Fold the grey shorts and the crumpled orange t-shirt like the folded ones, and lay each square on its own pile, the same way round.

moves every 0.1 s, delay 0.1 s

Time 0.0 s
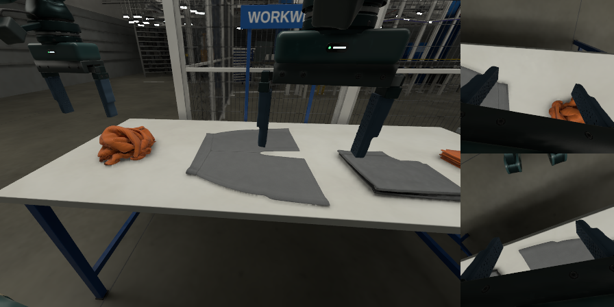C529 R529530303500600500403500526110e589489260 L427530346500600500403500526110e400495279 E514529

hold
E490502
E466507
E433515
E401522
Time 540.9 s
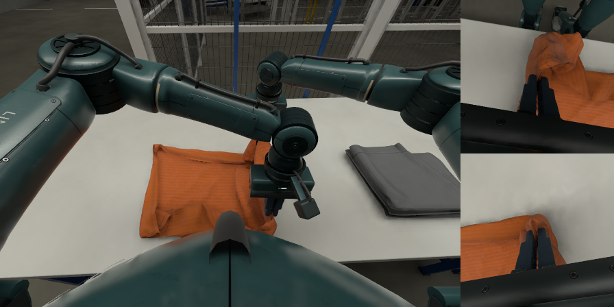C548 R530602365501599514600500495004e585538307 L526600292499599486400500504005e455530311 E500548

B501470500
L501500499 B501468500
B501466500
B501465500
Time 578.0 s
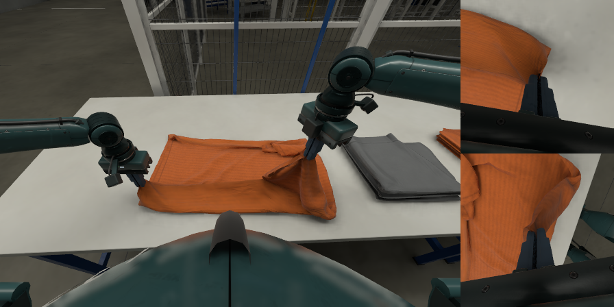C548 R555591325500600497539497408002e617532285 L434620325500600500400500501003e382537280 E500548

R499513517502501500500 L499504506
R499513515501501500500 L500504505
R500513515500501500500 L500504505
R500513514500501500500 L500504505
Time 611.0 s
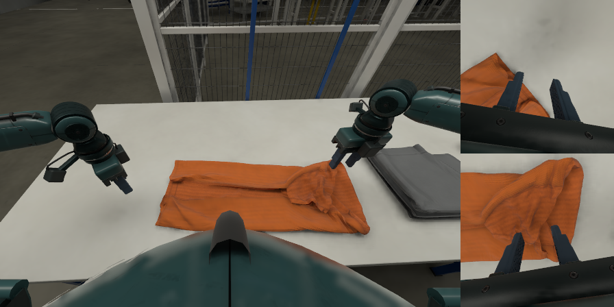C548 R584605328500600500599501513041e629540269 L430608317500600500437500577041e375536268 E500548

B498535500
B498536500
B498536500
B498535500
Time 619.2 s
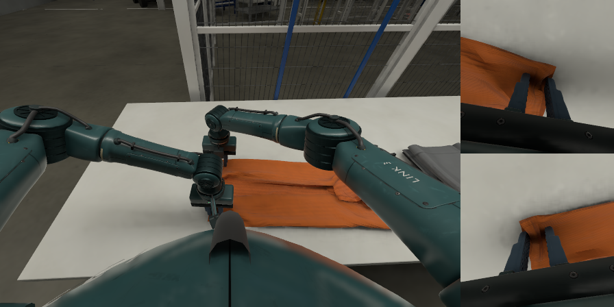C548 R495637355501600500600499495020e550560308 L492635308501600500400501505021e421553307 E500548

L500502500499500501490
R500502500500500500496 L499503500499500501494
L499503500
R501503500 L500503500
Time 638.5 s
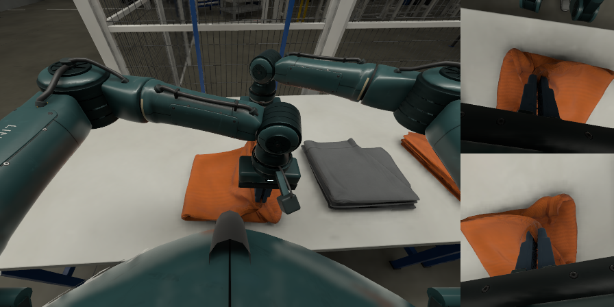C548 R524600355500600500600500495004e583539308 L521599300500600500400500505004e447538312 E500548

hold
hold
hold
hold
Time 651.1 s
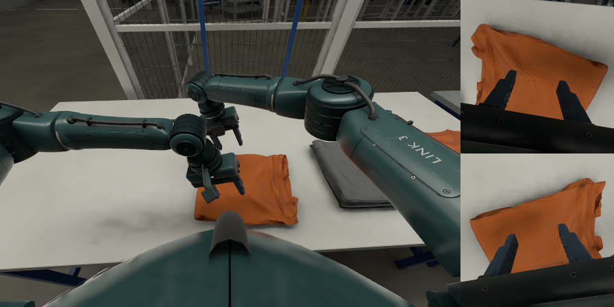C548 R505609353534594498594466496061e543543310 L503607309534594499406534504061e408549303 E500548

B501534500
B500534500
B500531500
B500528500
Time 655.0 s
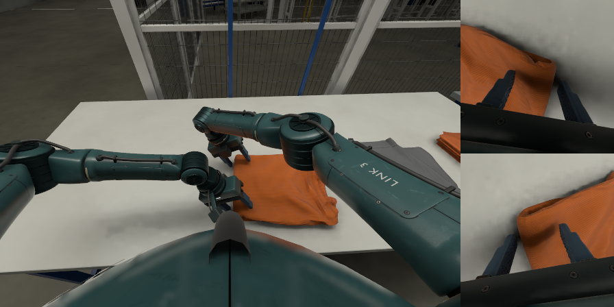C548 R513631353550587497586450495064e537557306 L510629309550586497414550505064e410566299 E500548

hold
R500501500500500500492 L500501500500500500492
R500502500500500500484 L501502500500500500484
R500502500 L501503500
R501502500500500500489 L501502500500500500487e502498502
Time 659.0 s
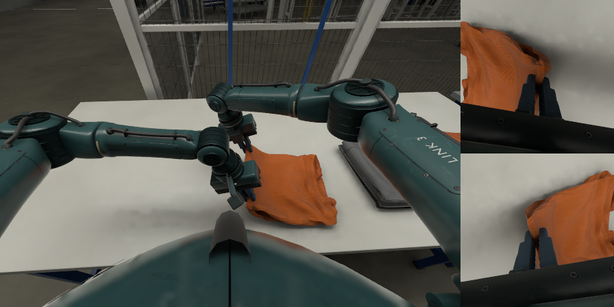C548 R520615353541591498591459495008e556545311 L517614309541591497409541505008e420556306 E500548

hold
hold
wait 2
R500495500e499494500 L500495500e501494500
R500487500e499487500 L500488500e501487501
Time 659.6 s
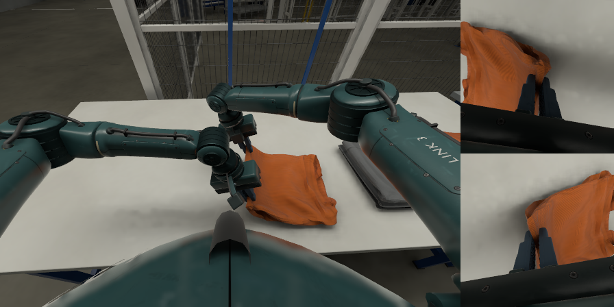C548 R520615353541591498591459495008e556545311 L517614309541591497409541505008e420557306 E500548

R500480500e500482500 L500480500e501482501
R500477500e501480500 L500477500e500480501
R500479501e500481500 L500480500e500481500
R500481500e500481500 L500481500e500482500
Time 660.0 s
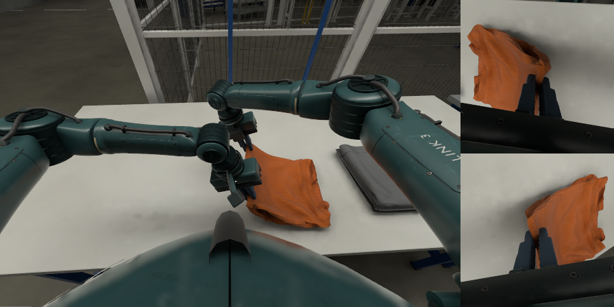C548 R520613353541591498591459495008e557543311 L517611309541591497409541505008e420555307 E500548

R500484500e500482500 L500483500e501483500
R500484500e500484500 L500484500e501483500
R500483500e500483500 L500483500e500483500
R500484500e499483500 L500484500e500484500
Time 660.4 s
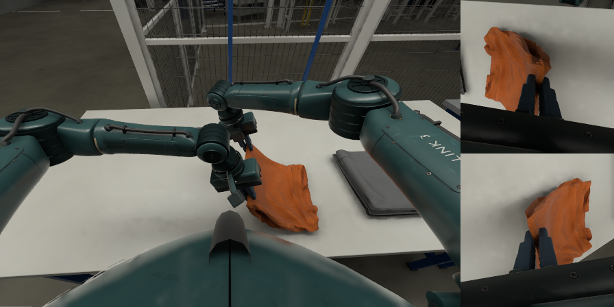C548 R520613353541591498591459495008e557543311 L517612309541591497409541505008e420555307 E500548

R499491500e498488500 L500491500e501488499
hold
hold
hold
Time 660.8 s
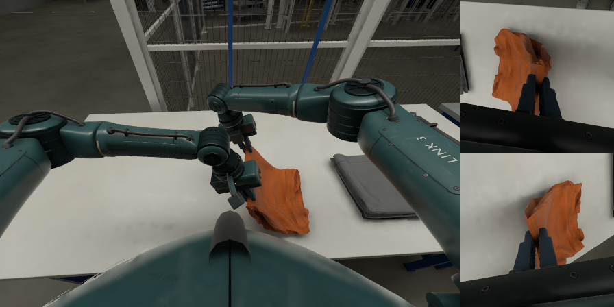C548 R520615353541591498591459495008e556544311 L517614309541591497409541505008e420556306 E500548

hold
hold
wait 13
R504494499500500501500 L504495499500500502500
R508489499500500503500 L508489498501500503500
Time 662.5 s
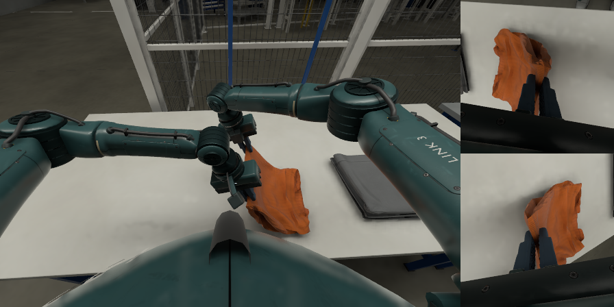C548 R520615353541591498591459495008e556544311 L517613309541591497409541505008e420556306 E500548

R510487499500501503500 L511487498501500503500
R509487499500501503500 L510487498500500503500
R508487499500500503500 L509487499500500503500
R508487499500500503500 L509487499500500503500
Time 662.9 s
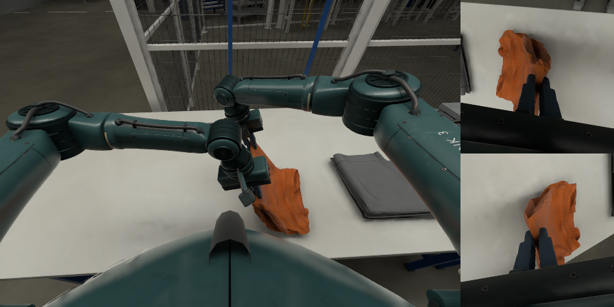C548 R524610352537593498593463494008e563541311 L521608308537593498407537506008e426553309 E500548

R508487499500500503500 L509487499500500503500
R508486499500500503500 L509486499500500503500
R508485499500500503500 L508485500500500503500
R508484499500500503500 L507485499500500503500
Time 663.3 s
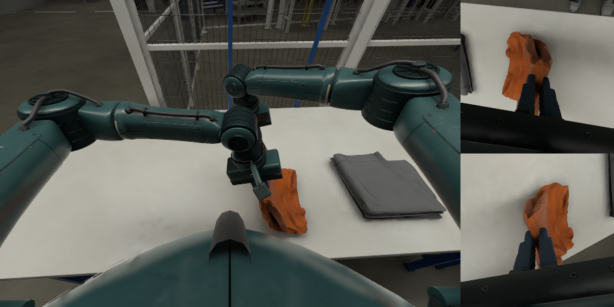C548 R527604352532595498594467494008e570538311 L525602308532595498406532506008e433549311 E500548

R508484499500500504500 L507484499501500503500
R507484500500501504500 L506483500501500504500
R506483500500501503500e510488497 L505483500500500504500
R505482500500500503500 L504483500500500504500
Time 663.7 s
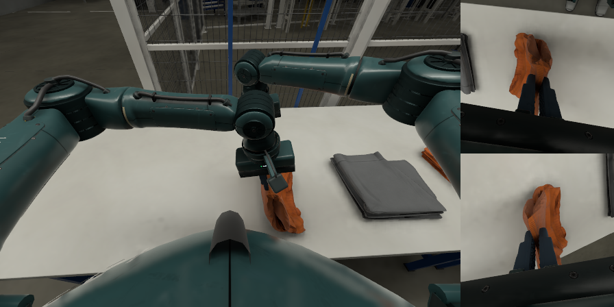C548 R531597351527596498596473494007e577535310 L528595307527596499404527506008e438544312 E500548

R505480500500501504500 L502481500500501504500
R505479500500502505500 L502479500501502504500
R505477501501502505500 L501477501501502505500
R505476502500502505500 L501476501500502505500
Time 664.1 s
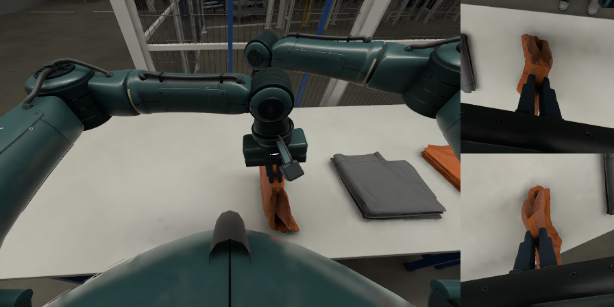C548 R533589351521598498597479492007e582530308 L530587307521598499403521507008e443538312 E500548

R504475502500502505500 L500475502500502505500e512478498
R503474503501502505500 L500475503501502505500e511480498
R503475502501502505500 L500476503501502506500e511484498
R503477502500502505500 L500477503500502506500e511483497
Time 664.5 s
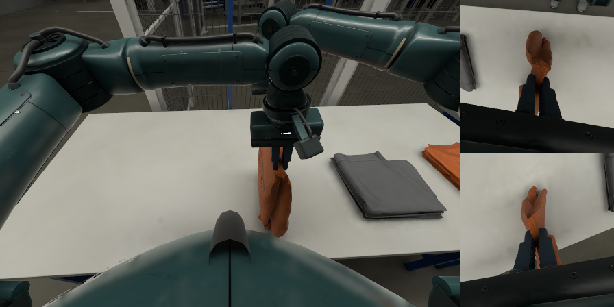C548 R535577352514599499598486489007e586526306 L530576308514599499401514510008e448529312 E500548

R502481502500504505500 L499480503500504505500
R501483501501507504500 L497482503501507504500
R501483500501510503500 L493483504501510503500
R501484500500511502500 L490484505500511502500
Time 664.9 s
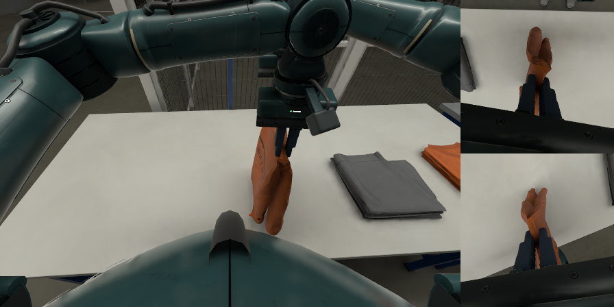C548 R536569353506600499598494482007e588523304 L529567309506600500402506517008e452523310 E500548

R501485501500512502500 L485485507500512501500
R500486501501513502500 L482486507501512502500
R500487500501513501500e500492498 L479487507501513502500
R500488500500513501500e499492498 L478489508501513502500
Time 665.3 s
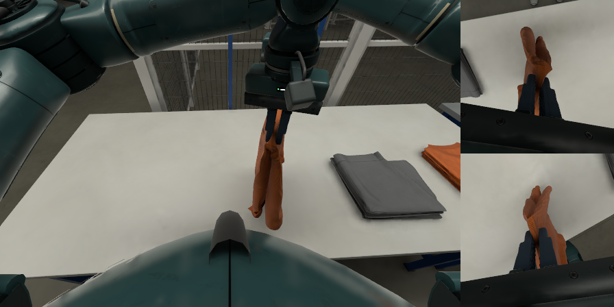C548 R536563353503600499594496467007e589521304 L524561312504600499405504532008e448521310 E500548

R500490500500513502500e501493498 L477490509500512502500e482491497
R500492500501512502500 L479492509500512502500e482486495
R500494500501512502500 L481493509501513502500e484490496
R500495500501512502500 L483495508501513502500e487497498
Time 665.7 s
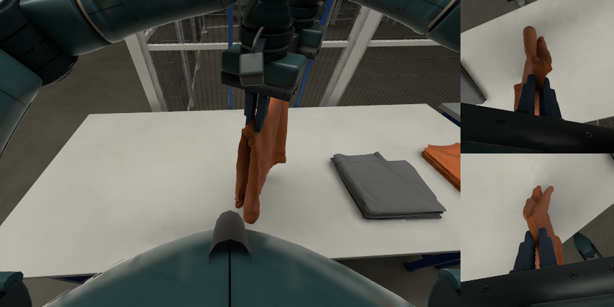C548 R536558353501600500585499447007e589518303 L513556316501600500415500552008e440517309 E500548

R499495500501513502500 L483496510501512502500e488495497
R498496499501513501500 L483497510501512502500e487491495
R498497499501512501500 L484497511501512501500e487492495
R497498498502512501500 L484497511502511501500e488498497
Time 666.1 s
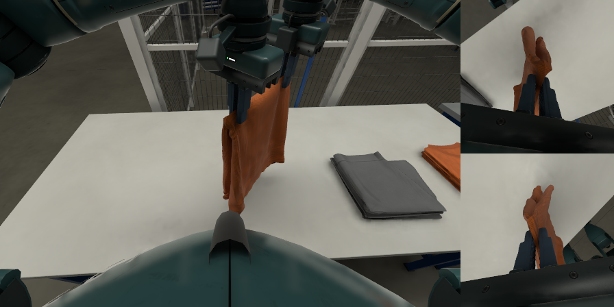C548 R536556353499600501573502432007e590517302 L506554320498600502426497567008e434514307 E500548

R497498497502512501500 L485497511502511502500
R497498497501511502500 L485497511501512502500
R496498497501511502500 L486498511501511501500e489496496
R496498497501511501500 L487499512502511501500e489491494
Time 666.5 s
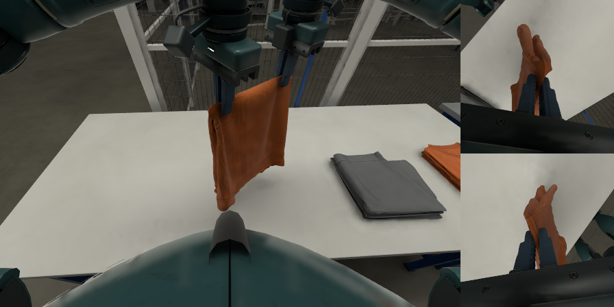C548 R534554352497600504560505420007e591516301 L499553325497600505440494579008e429514307 E500548

R497498497501511501500 L488499511502511502500e492494496
R497499497501510501500 L489499510501510501500e493499498
R497500498502510501500 L490499510501509501500
R497499498502510501500 L491500510502509501500
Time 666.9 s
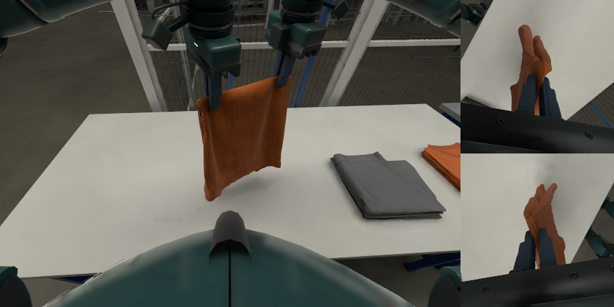C548 R533554351496600507546507412007e591516301 L494553330496600507453492588008e425512305 E500548

R497499497502509501500 L492500510502509501500
R497499497502509501500 L492499509502509501500
R497500497502509501500 L492499510503509501500
R497500498502508501500 L493500509503509500500
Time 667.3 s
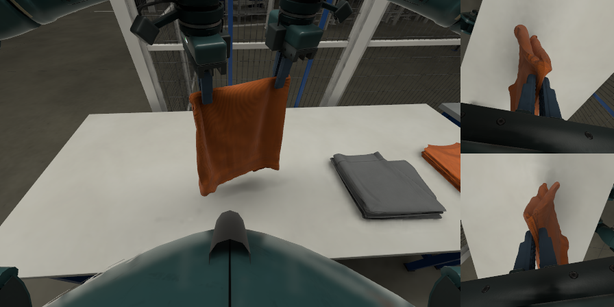C548 R532554350496599510535511407007e592515300 L490552334496599510464489593008e423513304 E500548

R497500498502508500500 L494500509502508500500
R497500497502508500500 L494499509502508501500
R497500497502508501500 L494499509502508501500
R497500497502508501500 L495500508502507501500
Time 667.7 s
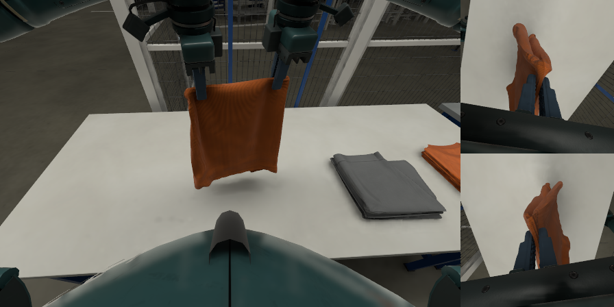C548 R530554349498599514521514403007e593515300 L487552339497599515479485596008e420514304 E500548

R497499497502507501500 L495500508502507500500
R497499497502507500500 L495500508502507500500
R497500498502507500500e499494498 L496500508502507501500
R496500497502507501500 L497500507502507501500
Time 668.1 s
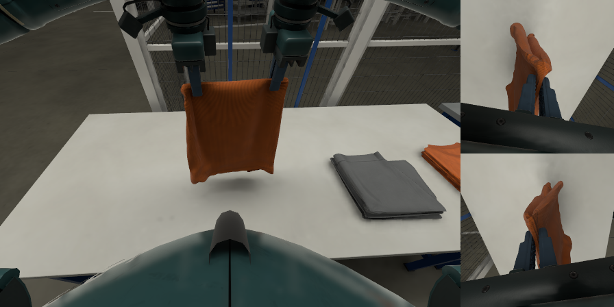C548 R529554348498598518510518402007e593514299 L485552342498598518489482598008e418515304 E500548

R497500497501507501500 L497500507502507500500
R498500497501506500500 L497499507502506500500
R498500498501504500500 L497500505
hold
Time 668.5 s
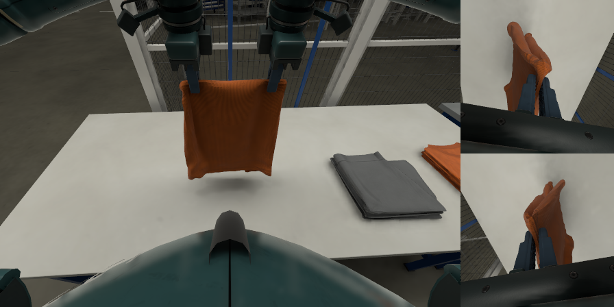C548 R528554346500598520500520402007e592512299 L483552346500598521500479598008e417516303 E500548

hold
hold
hold
L500499500500501500500
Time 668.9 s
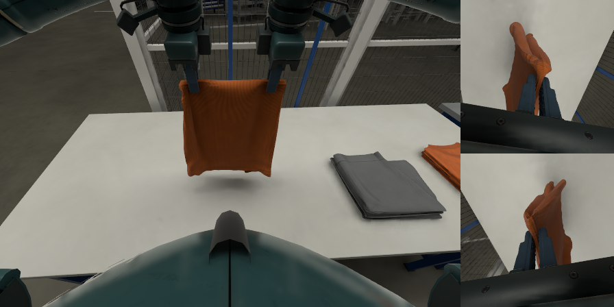C548 R527554346500598521499521402007e592512299 L483552346500598521500479598008e417516303 E500548

hold
hold
hold
hold
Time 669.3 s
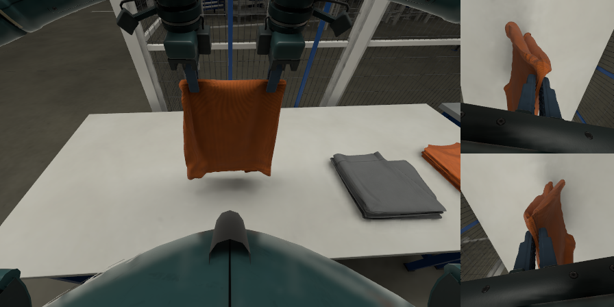C548 R527554346500598521499521402007e592512299 L483552346500598521501479598008e417516303 E500548

hold
hold
hold
hold
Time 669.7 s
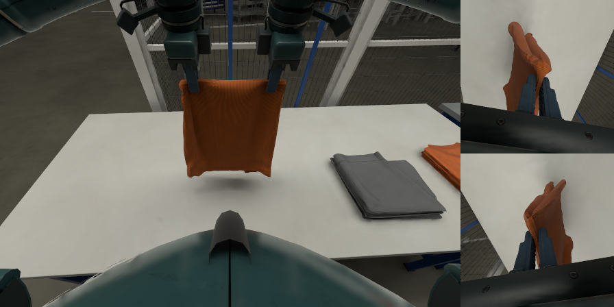C548 R527554346500598520499520402007e592512299 L483552346500598521501479598008e417516303 E500548

hold
hold
hold
hold
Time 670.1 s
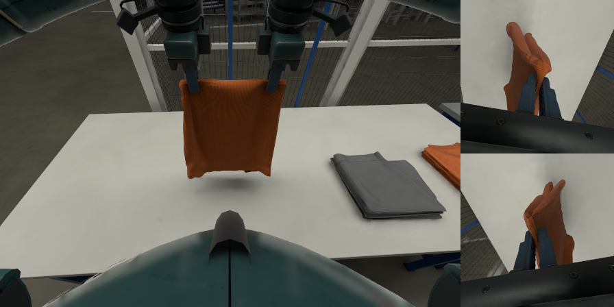C548 R527554346500598520499520402007e592512299 L483552346500598521501479598008e417516303 E500548

hold
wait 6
B500499500
B500498500
B500497500
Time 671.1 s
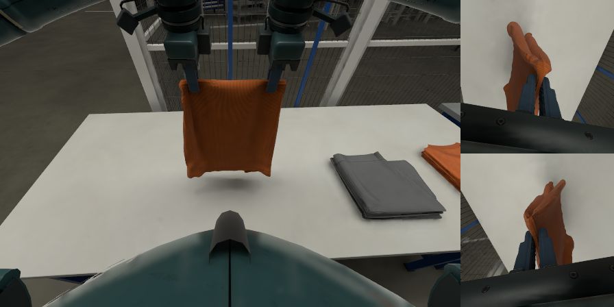C548 R527554346500598520499520402007e592512299 L483552346500598521501479598008e417516303 E500548

B500496500
B500494500
B499493500
B499491500
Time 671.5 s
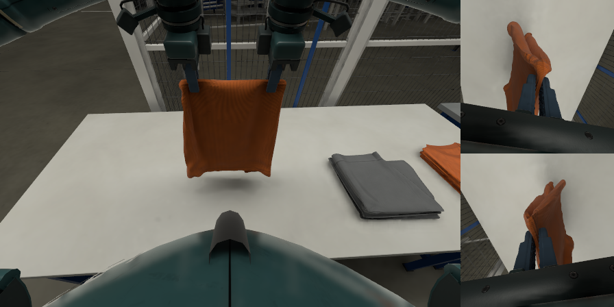C548 R527554346500598520499520402007e592512299 L483552346500598521501479598008e417516303 E500548

B500490500
B500489500
B499488500
B499486500
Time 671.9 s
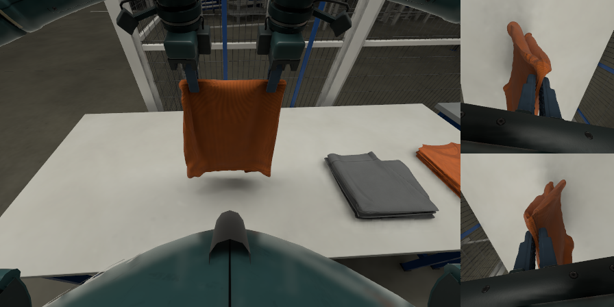C548 R527554346500598520499520402007e592512299 L483552346500598521501479598008e416516303 E500548

B500484500
L501500500 B500483500
B499482500
B499481500
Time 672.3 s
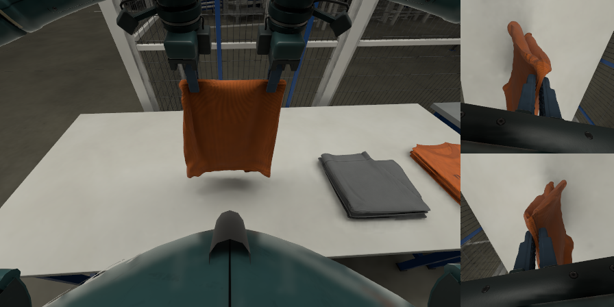C548 R527554346500598520499520402007e591512299 L483552346500598521501479598008e416516303 E500548

B499480500
B499479500
B499477500
B499476500
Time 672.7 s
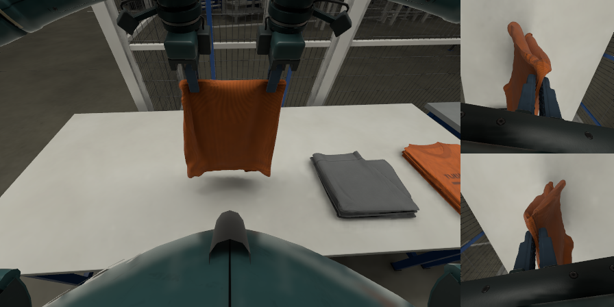C548 R527554346500598521499520402007e592512299 L483552346500598521501479598008e417516303 E500548

B499475500
B499474500
B499473500
B499472500
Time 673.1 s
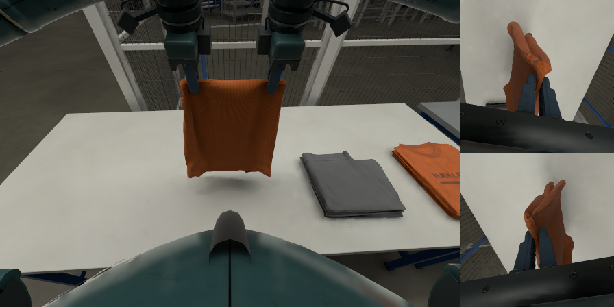C548 R527554346500598520499520402007e591512299 L483552346500598521501479598008e416516304 E500548

B498471500
B498470500
B499469500
B499468500
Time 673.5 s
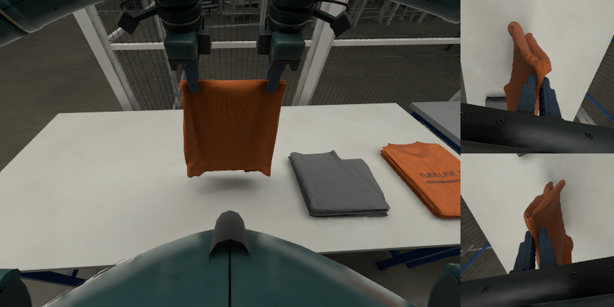C548 R527554346500598521499521402007e591512299 L483552346500598521501479598008e415516304 E500548

B499467500
B498466500
B498465500
B499465500
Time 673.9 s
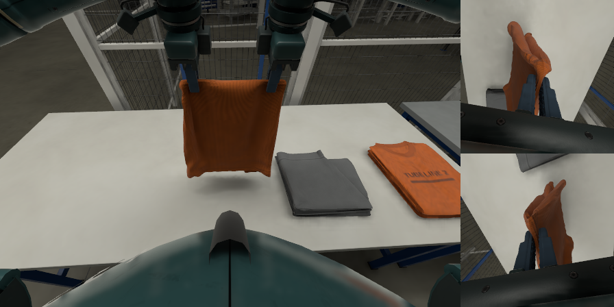C548 R527554346500598520499520402007e592512299 L483552346500598521501479598008e417516303 E500548

B499464500
B498464500
B498463500
B498462500
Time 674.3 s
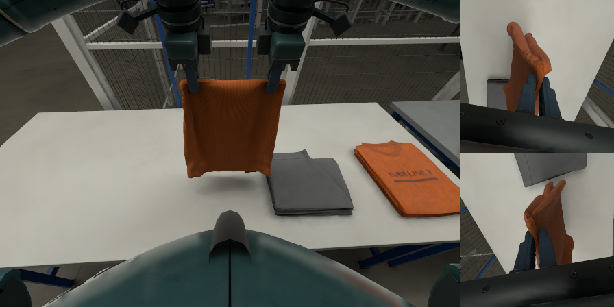C548 R527554346500598520499520402007e590512299 L483552346500598521501479598008e415516304 E500548

B499462500
B499462500
B498461500
B498460500
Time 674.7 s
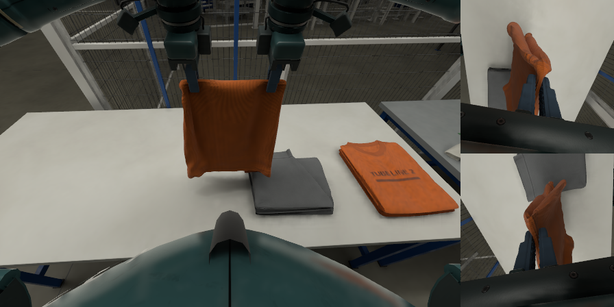C548 R527554346500598520499520402007e590512299 L483552346500598521501479598008e415516303 E500548

B498461500
B498460500
B498460500
B499459500
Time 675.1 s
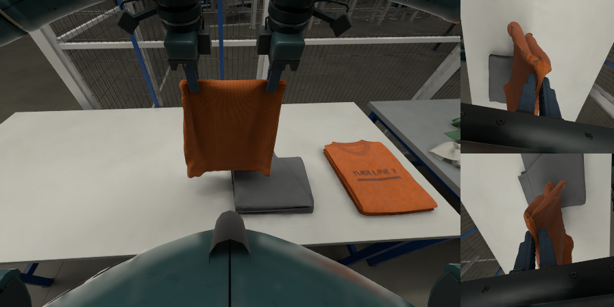C548 R527554346500598520499520402007e590512299 L483552346500598521501479598008e415516304 E500548

B499459500
B498460500
B498460500
B498459500
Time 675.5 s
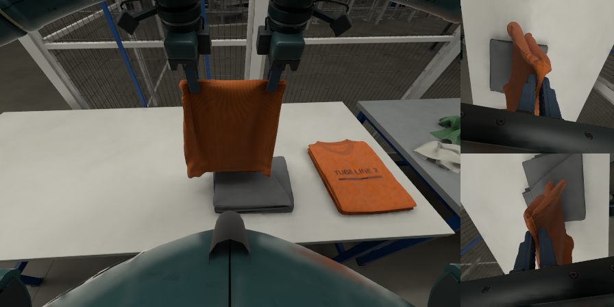C548 R527554346500598520499520402007e592512299 L483552346500598521501479598008e417516303 E500548

B498460500
B498460500
B498460500
B499460500
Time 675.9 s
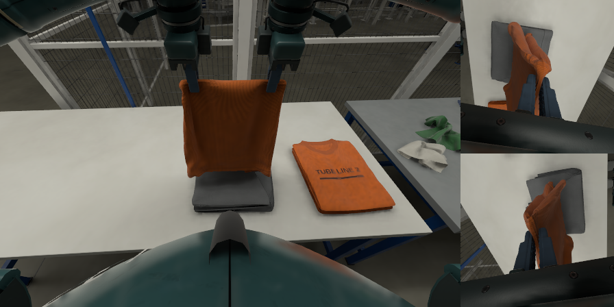C548 R527554346500598520499520402007e590512299 L483552346500598521501479598008e415516304 E500548

B499460500
B498460500
B498461500
B498461500
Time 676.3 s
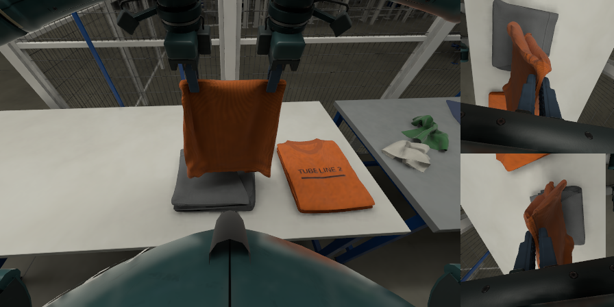C548 R527554346500598520499520402007e590512299 L483552346500598521501479598008e415516303 E500548

B498462500
L500500500 B498462500
B499463500
B499464500
